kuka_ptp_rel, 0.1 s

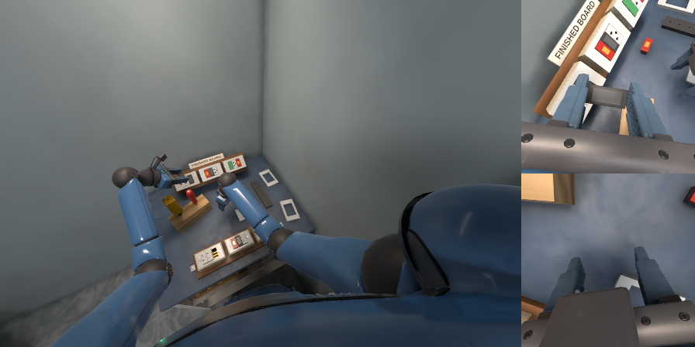R joints -24 24 74 5 -86 -19, 575 23 69, 15 16 -98, 68 -73 -1, 62. L joints 10 25 93 37 -90 114, 664 179 244, 47 -54 -70, -85 -48 -21, 46. Torso joints 750. Base. Camera 104 -22 850, 60 -18 -78, -28 -96 0

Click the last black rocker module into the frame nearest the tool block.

R: PTP_REL {A1 1.67, A2 1.95, A3 -3.67, A4 -0.36, A5 3.10, A6 3.46}
L: PTP_REL {A1 -1.17, A2 -2.88, A3 3.55, A4 0.68, A5 0.15, A6 -0.31}
L: GRIP(36.7)
